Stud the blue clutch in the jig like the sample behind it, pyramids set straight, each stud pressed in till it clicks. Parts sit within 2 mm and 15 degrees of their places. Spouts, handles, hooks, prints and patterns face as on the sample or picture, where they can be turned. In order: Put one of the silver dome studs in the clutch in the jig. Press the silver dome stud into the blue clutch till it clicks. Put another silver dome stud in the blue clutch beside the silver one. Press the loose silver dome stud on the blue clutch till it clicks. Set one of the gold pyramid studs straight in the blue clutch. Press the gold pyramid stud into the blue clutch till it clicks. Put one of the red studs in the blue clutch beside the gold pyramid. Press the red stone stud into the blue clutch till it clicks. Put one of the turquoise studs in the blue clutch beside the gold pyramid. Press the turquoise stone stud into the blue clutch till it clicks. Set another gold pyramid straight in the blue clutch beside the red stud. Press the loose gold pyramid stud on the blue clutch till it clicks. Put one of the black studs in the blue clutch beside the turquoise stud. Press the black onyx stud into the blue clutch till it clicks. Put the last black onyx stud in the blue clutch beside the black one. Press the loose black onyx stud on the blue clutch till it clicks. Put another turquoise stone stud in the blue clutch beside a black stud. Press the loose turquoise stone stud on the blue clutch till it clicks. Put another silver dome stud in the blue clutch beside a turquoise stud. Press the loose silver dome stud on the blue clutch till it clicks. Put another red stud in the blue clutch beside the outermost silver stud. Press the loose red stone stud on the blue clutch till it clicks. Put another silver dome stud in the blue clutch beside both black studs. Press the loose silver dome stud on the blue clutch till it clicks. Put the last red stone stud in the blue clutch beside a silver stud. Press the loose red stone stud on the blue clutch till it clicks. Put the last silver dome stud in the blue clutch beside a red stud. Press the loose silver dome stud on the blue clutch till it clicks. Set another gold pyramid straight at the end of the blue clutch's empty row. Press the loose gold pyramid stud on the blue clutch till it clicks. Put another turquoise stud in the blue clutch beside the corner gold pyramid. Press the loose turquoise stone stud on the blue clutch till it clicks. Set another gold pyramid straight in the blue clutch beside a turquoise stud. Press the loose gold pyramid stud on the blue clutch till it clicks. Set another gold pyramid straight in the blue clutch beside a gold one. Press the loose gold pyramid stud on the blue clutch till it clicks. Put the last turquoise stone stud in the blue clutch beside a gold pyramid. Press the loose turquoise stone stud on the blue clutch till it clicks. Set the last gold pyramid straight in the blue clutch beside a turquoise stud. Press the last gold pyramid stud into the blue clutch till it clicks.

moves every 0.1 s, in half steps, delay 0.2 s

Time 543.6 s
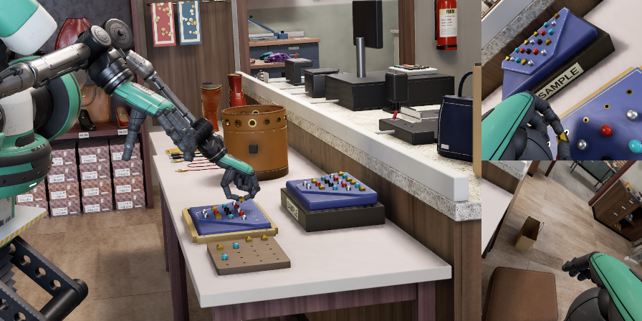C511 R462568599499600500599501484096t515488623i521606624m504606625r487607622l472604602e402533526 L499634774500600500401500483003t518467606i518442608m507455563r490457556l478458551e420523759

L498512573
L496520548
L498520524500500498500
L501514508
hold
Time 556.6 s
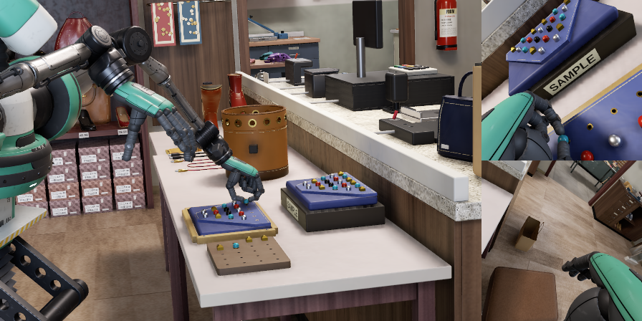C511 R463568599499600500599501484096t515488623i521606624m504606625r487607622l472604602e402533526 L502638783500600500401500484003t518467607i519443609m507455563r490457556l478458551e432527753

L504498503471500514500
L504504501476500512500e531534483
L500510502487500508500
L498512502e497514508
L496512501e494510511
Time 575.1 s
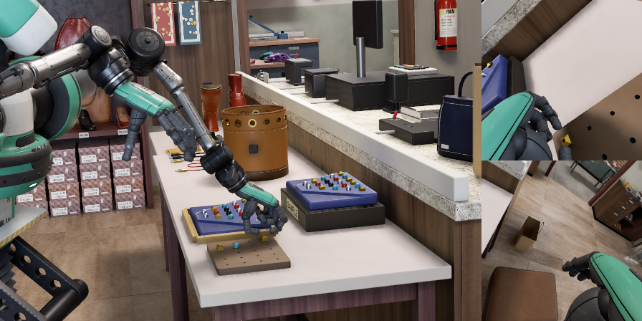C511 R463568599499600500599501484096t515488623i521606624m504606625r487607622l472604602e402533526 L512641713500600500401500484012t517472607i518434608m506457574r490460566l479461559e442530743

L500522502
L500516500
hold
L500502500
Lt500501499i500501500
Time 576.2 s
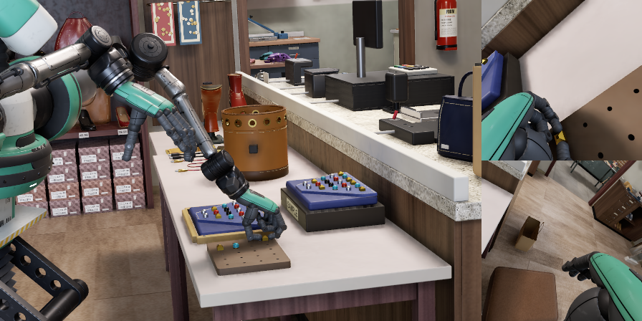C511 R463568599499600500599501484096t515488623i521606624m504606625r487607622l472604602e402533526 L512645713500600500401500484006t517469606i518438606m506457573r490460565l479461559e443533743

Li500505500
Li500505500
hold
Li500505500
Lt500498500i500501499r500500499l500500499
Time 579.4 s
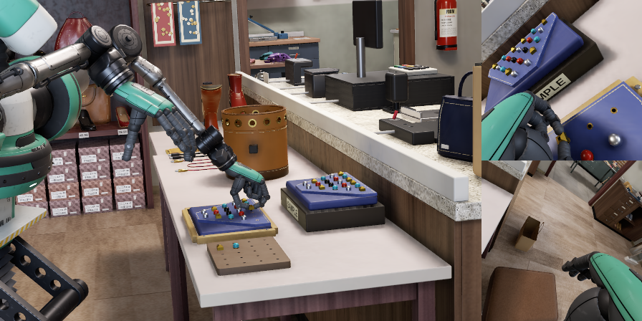C511 R463568599499600500599501484096t515488623i521606624m504606625r487607622l472604602e402533526 L505639764500600500401500484003t518467607i518443609m506455563r490457556l478458551e425527757

hold
hold
hold
Lt498498498i501506496
Lt499499499i500502499
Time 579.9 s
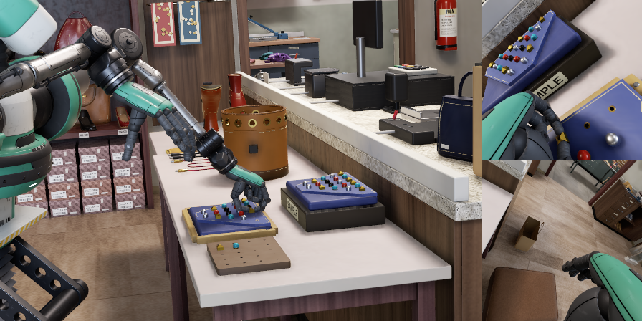C511 R463568599499600500599501484096t515488623i521606624m504606625r487607622l472604602e402533526 L505641764500600500401500484003t518467606i518443609m506455563r490457556l478458551e425529758

Lt500501500i500499500
Lt501502500i500499500
Lt501503500i500498500
L500498500t501503500i500498500
L500492500t500505501i499493500m500501502r500501501l500501501
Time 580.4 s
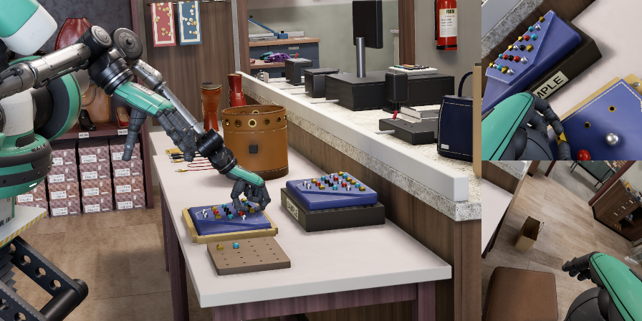C511 R463568599499600500599501484096t515488623i521606624m504606625r487607622l472604602e402533526 L505641764500600500401500484006t518469606i518441609m506455563r490457556l478458551e425529758

L502484500t499503500i499493499m500501505r501503503l500500503
L508482501t499501500i499495499m500502507r500502506l500501504
L514484502i500499499m500501507r500501504l501502506
L517494505t500499500m500500506r500500503
L517504505r500499504l500500502
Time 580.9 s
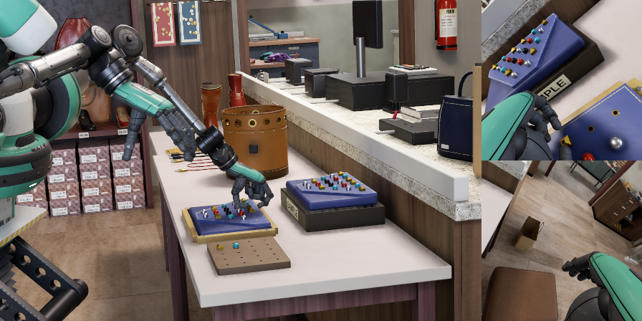C511 R462568599499600500599501484096t515488623i521606624m504606625r487607622l472604602e402533526 L506638764500600500401500484013t518473607i517434608m506457569r490460560l478459554e426527757

L510514502l500500502
L504520501m500500501r500499503
L498532500r500500502
L498544502l501501501
L500544502t501501502
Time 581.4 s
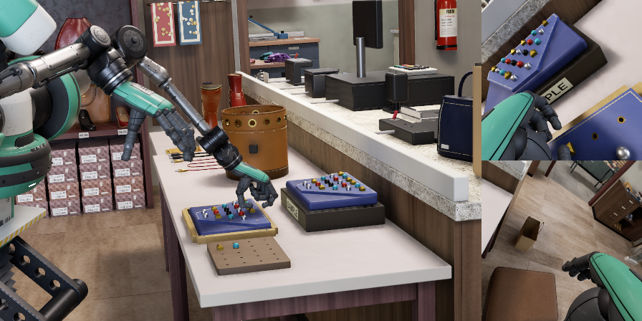C511 R462568598500600500599500484096t515488623i521606624m504606625r487607622l472604602e402533526 L509639764500600500401500484011t517471604i517434608m506457574r490459565l478460559e430528755

Lt501502505
Lt501503508
Lt502504509
Lt502505510
L507522505t502506511
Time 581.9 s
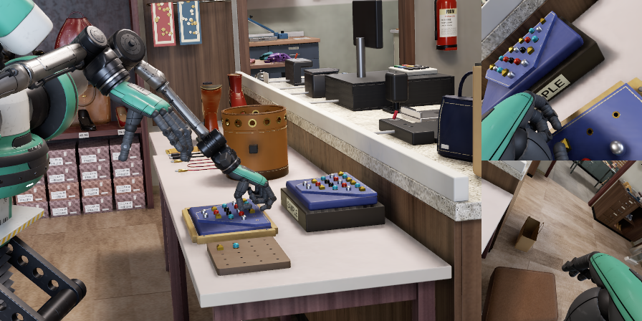C511 R461568598500600500599500484096t515488623i521606624m504606625r487607622l472604602e402533526 L508641764501600501401501484009t516469599i517434608m506457574r490459566l479461560e429531756

L509504506t503506512
L508492503498502502500t503506510
L504486501500506502500t502506508
L496484485500512500500t502504505
L490484460500516500500
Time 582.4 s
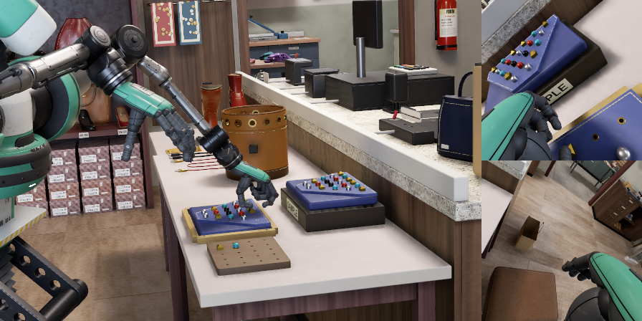C511 R462568598499600500599501484096t515488623i521606624m504606625r487607622l472604602e402533526 L509638764500600500401500485012t517473607i517434608m506457574r490459566l479461560e430528754

L484488437500518500500t500499499
L481492416500520500500t499496495
L478498401498520500500
L477500395498520500500
L477500393500520500500t499499499
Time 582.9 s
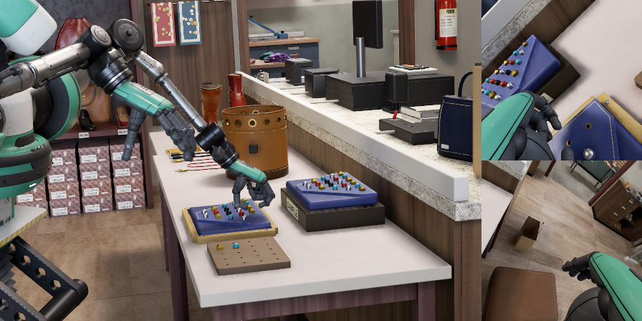C511 R462568599499600500599501484096t515488623i521606624m504606625r487607622l472604602e402533526 L506635753500600500400500498015t518475610i517434608m506457574r490459566l479461560e427524755

L477498391500520500500e502508502
L475500391500520500500e509506497
L475500393498520500500e513506494
L476502397498520500500
L478502401498520500500
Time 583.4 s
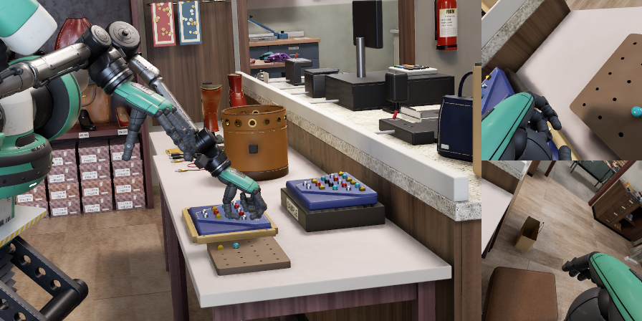C511 R463568599499600500599501484096t515488623i521606624m504606625r487607622l472604602e402533526 L500635723500600501401500517012t517472607i517434608m506457574r490459566l479461560e425526757

L482510414500520500500
L484522435500520500500
L490528460498516500500
L497524483498510500500
L499514496498506500500
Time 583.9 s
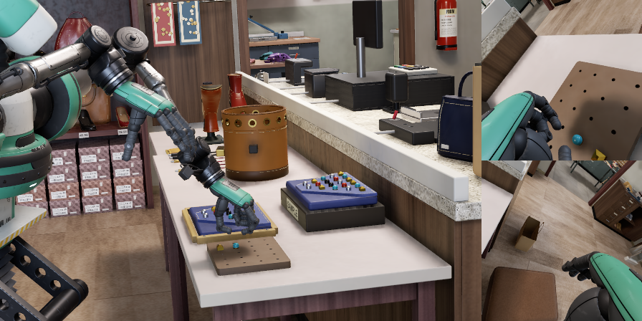C511 R463568599499600500599501484096t515488623i521606624m504606625r487607622l472604602e402533526 L495638702500600501406500534012t517472607i517434608m506457574r490459566l479461560e431529754

L500506500
L500502500500500500500
hold
hold
L500510500
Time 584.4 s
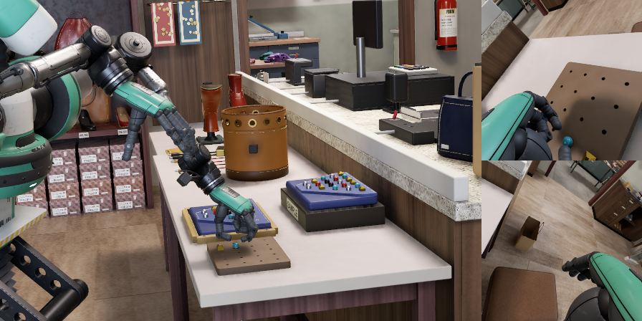C511 R463568599499600500599501484096t515488623i521606624m504606625r487607622l472604602e402533526 L495641700500600500407500537012t517472607i517434608m506457574r490459566l479461560e433533754

L498520500
L498522500
L500516500
hold
hold
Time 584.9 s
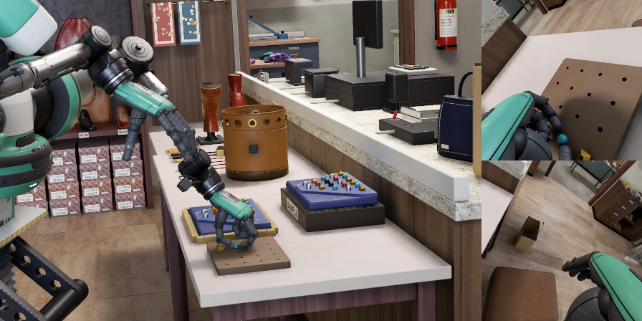C511 R463568599499600500599501484096t515488623i521606624m504606625r487607622l472604602e402533526 L495645700500600500407500537012t517472607i517434608m506457574r490459566l479461560e433535754

hold
Lt500498499i500503500
Lt500495499i500505500
hold
Lt500497500i500505500
Lt500498500i500505500
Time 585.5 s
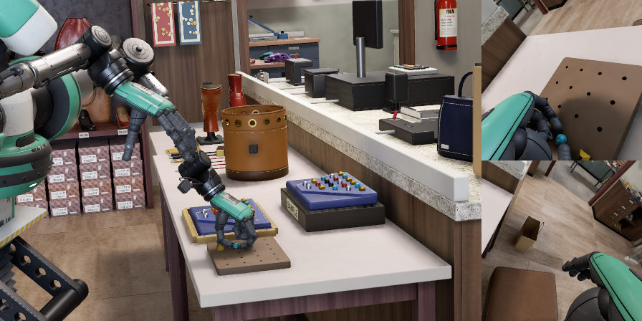C511 R463568599499600500599501484096t515488623i521606624m504606625r487607622l472604602e402533526 L495645700500600500407500537007t517469606i518437608m506457574r490459566l479461560e434536754

Li500505500
Li501505500
Li500502498l500500499
Lt501497498i501503497m500500498r500500498l500500498
Lt501496497i501504496m500500497r500500497l501500497
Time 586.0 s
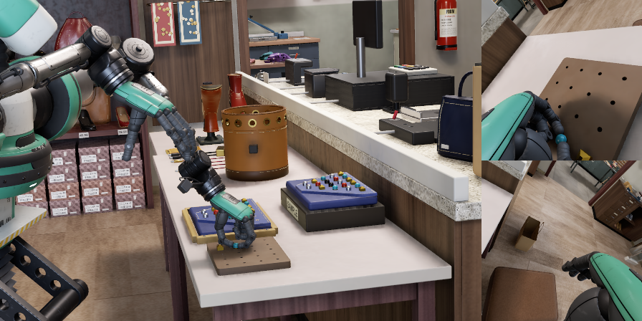C511 R463568599499600500599501484096t515488623i521606624m504606625r487607622l472604602e402533526 L495645700500600500407500537003t517468606i518443609m506457574r490459566l479461560e434536754

Lm500500497r500500497
L500494500t500495498i501507497m500500497r500500497l501499497
L500484500t500498499i501505498m500500497r500500497
L501468504500494500500t499499500i500504499m500500497r500500497l500500498
L502456512500488500500m500500497l500499498
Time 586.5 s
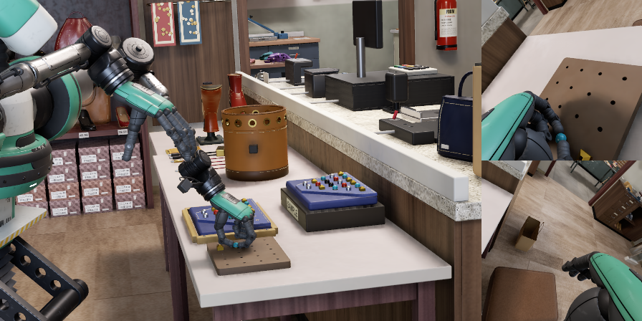C511 R463568599499600500599501484096t515488623i521606624m504606625r487607622l472604602e402533526 L495645700500600500407500537002t518466606i518442608m506457570r490460562l479461556e433536754

L506452535500484500500m500499498r500499498
L514458563500480500500t500498499i501504498e473456504
L519476584500478502500e475464504
L521490595502478502500e479478507
L522500601502478500500t500497499e483490507
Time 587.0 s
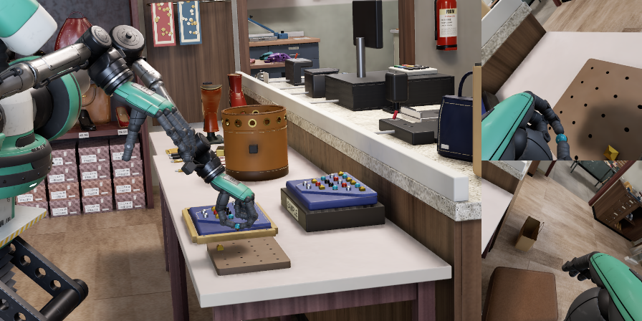C511 R462568599499600500599501484096t515488623i521606624m504606625r487607622l472604602e402533526 L497634709501600499403501525003t517466606i518442608m506456566r490459559l479459553e428528756

L522500601502478500500m500500499r500499499l500500499e487490504
L520502601500478500500t500497498e492490501
L522498599500476500500i500505497e498492498
L523500597502476500500m500500499r499499499
L520504590502478500500i501505497l500499499
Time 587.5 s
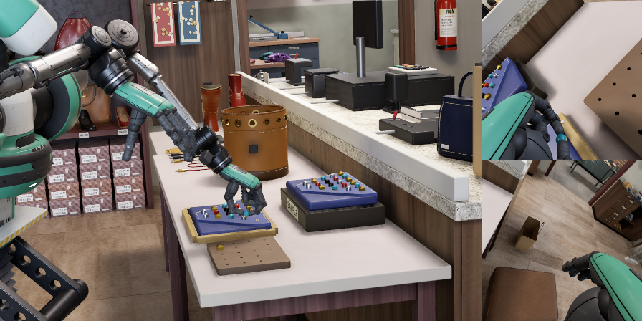C511 R463568599499600500599501484096t515488623i521606624m504606625r487607622l472604602e402533526 L502634734500600499400500506002t517466606i519442608m506456565r490458558l479459553e424524757

L514510573502478500500t500498499i501504498l500499500
L511516555500478500500m500500501r500501501l500500501
L505518529500484500500
L502516512502490500500m500500502
L502508502
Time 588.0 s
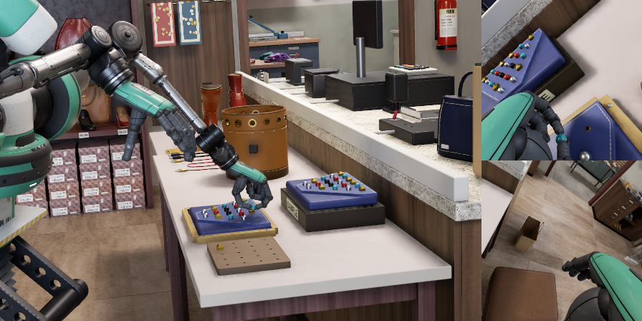C511 R463568599499600500599501484096t515488623i521606624m504606625r487607622l472604602e402533526 L507637753500600499401499486002t518466606i519442608m506456565r490458558l478459553e426525756

hold
hold
L498500500
hold
hold
L500502498
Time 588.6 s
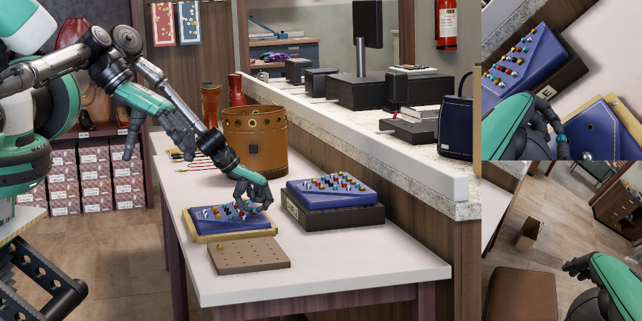C511 R463568599499600500599501484096t515488623i521606624m504606625r487607622l472604602e402533526 L507638754499600500401499484002t518466606i519442608m506456567r490458559l478459553e426528757

L501506496
L500512498
L500514500
L500510500
hold
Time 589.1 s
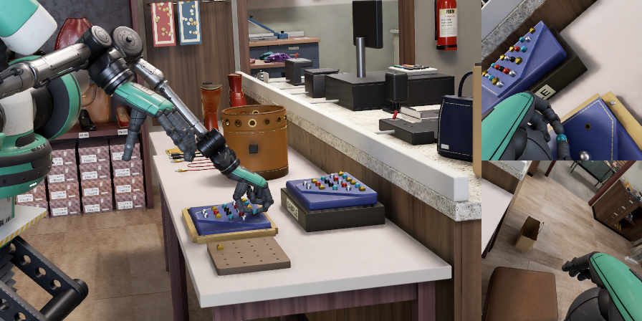C511 R463568599499600500599501484096t515488623i521606624m504606625r487607622l472604602e402533526 L507639754499600500401500484002t518466606i519442608m506456567r490458559l478459553e426529757

Lr500500501
hold
hold
Lt500499499i500502499
L498498500t500500501i500501500r500500499
Lt500501500i500499500
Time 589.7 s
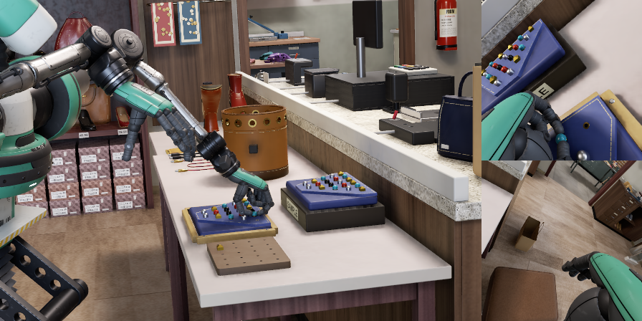C511 R463568599499600500599501484096t515488623i521606624m504606625r487607622l472604602e402533526 L507641754500600500401500484003t518466606i519442608m506456567r490458559l478459553e426530758

L500500500t500502500i500498500
Lt500503500i500497499
L500498500t500503500i500497500
L500490500t500504500i499494500m500501503r500500502l500500502
L502484500t500502500i499495500m500501505r500502503
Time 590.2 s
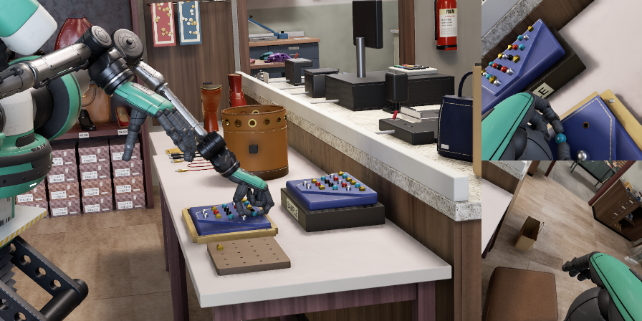C511 R463568599499600500599501484096t515488623i521606624m504606625r487607622l472604602e402533526 L507641754499600500401499484006t518469606i518440608m506456567r490458559l478459553e426530758

L508482503m500500505r500502504l501502503
L513486504m500500504r500502503l501502503
L517494505r500500502l501501503
L515504505m500500502r500500502
L512514504l500500502
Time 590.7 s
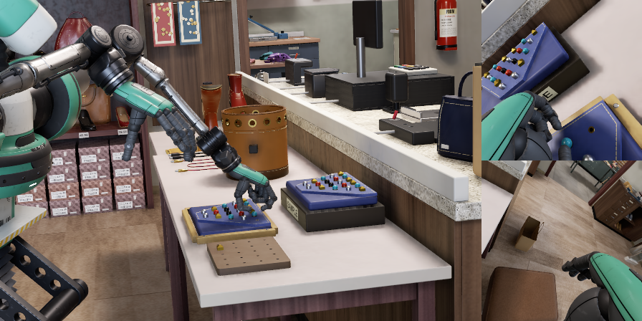C511 R462568599499600500599501484096t515488623i521606624m504606625r487607622l472604602e402533526 L508638754500600500401500484012t518472607i517434608m506456572r490461563l478461557e427527756

L504522503r500500502
L496532501
L494544501500500500500r500499501
L495542503t501503504
L499538506t502504507
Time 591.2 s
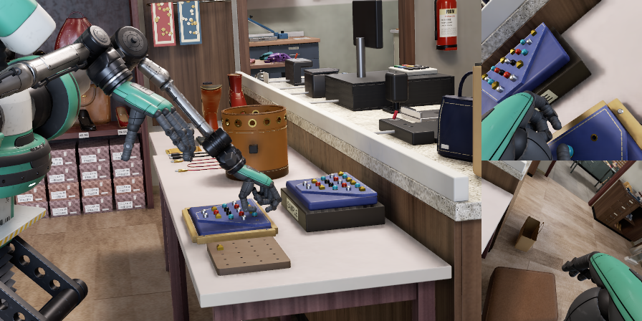C511 R462568598500600500599500484096t515488623i521606624m504606625r487607622l472604602e402533526 L510639754500600500401500484010t517470603i517434608m507456574r490461566l478461559e430529755

Lt502506509
Lt502507510
Lt502508511
L501526504t502508512
L501508504t503509512
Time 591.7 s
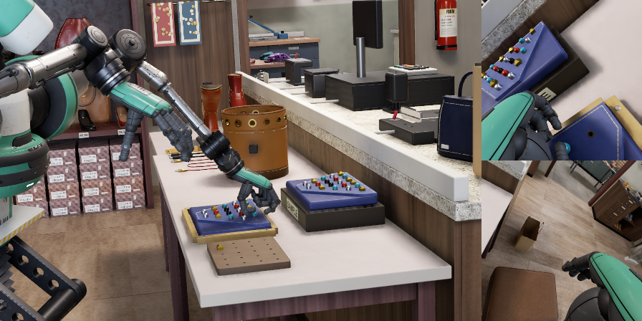C511 R461568598500600500599500484096t515488623i521606624m504606625r487607622l472604602e402533526 L510640754500600500401500484008t516468600i517434608m507456574r490460566l478461559e430531756

L501494504t503509511
L500488502
L490486486t502508505
L479486466t501506503
L471488445t501503500e468502523
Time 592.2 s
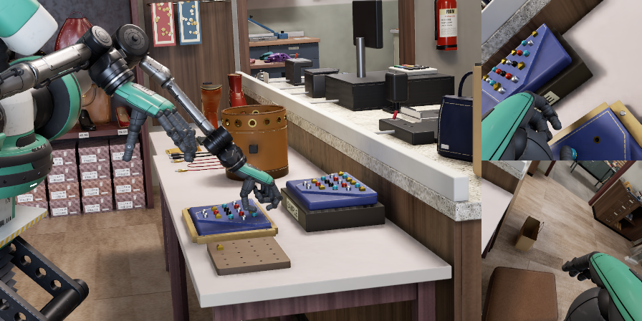C511 R463568599499600500599501484096t515488623i521606624m504606625r487607622l472604602e402533526 L511638755499600500401499484013t518473610i517434608m507456574r490460566l478461559e430527754

L466492425t499495496e468506523
L462498413t498493494e474510520
L461500406e483514516
L459498406e492518511
L457500406e501514504
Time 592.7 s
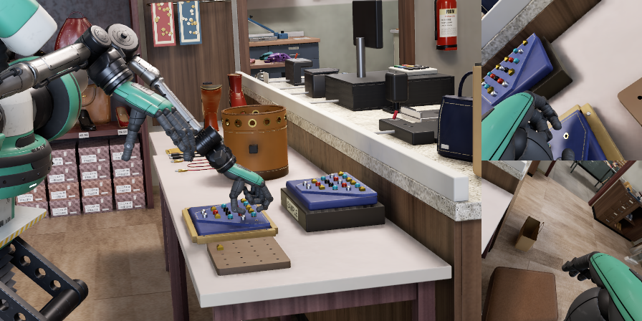C511 R462568599499600500599501484096t515488623i521606624m504606625r487607622l472604602e402533526 L504635740500600500401500484015t518475609i517434608m507456574r490460566l478461559e423527758

L457500406e513512496
L457502406e522512491
L458502408e531506483
L460502412e538502476
L466512425e543504473
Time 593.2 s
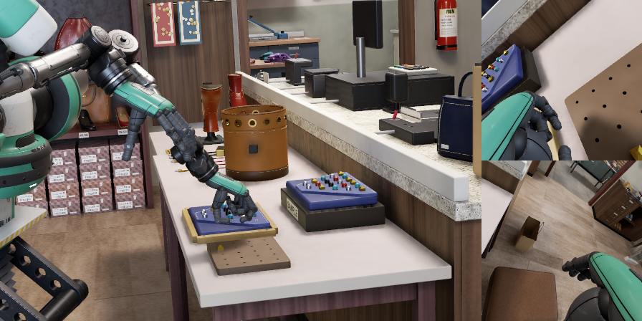C511 R462568599499600500599501484096t515488623i521606624m504606625r487607622l472604602e402533526 L494635719500600500401500483012t517472607i517434608m507456574r490460566l478461559e424531759

L474522445e541510472
L485528467
L492526487
L499514496
hold
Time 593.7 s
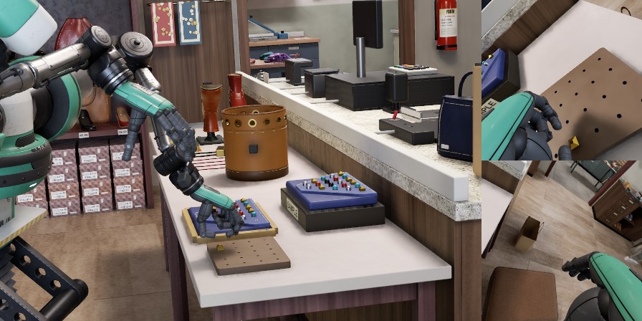C511 R462568599499600500599501484096t515488623i521606624m504606625r487607622l472604602e402533526 L485639700500600500401500483012t517472607i517434608m507456574r490460566l478461559e435533752

hold
hold
hold
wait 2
L502500500
hold
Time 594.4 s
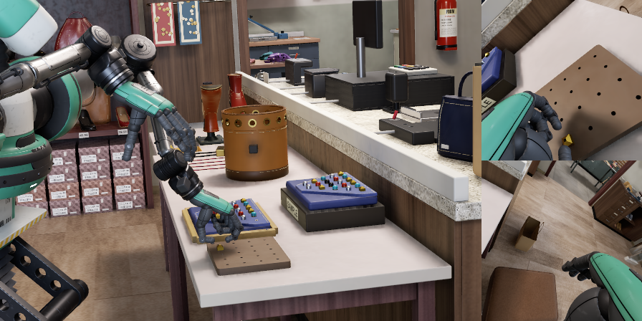C511 R463568599499600500599501484096t515488623i521606624m504606625r487607622l472604602e402533526 L485641699500600500401500483012t517472607i517434608m507456574r490460566l478461559e436534752

hold
hold
L500510500
L498520500
L498522500
L500516500
